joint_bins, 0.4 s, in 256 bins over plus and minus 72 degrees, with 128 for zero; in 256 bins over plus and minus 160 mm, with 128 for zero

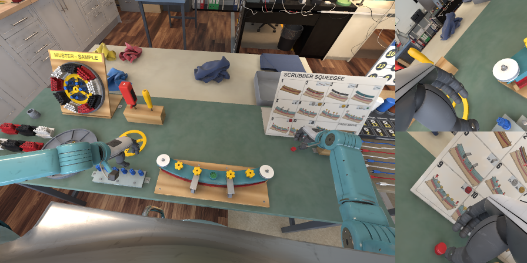R joints 19 21 1 72 22 -52 -5, 529 -385 60, 3 0 -100, 100 -6 3, 27, tips 15 26 124, 24 68 126, 6 68 125. L joints 14 74 -55 129 13 -48 65, 331 294 128, 0 0 -100, -98 18 0, 38, tips 15 -20 124, 23 -73 125, 7 -73 125. Torso joints 475. Base. Camera 96 10 681, 57 8 -82, 14 -99 0

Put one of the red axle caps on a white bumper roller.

129 126 127 116 129 138 124 73 128 128 128 128 128 128 128 128 128 128 128 128 128 128 128 128 101 128 128 128 128 128 128 128 128 128 128 128 128 128
